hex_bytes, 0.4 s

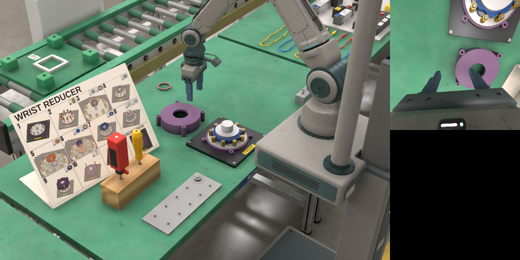R -6 1055 1665, 1 100 0, -43 0 -90, 70. Base. Camera 1152, 0 59 81, 100 0 0

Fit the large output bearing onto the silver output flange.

4255A08BB8008008005D3800800800
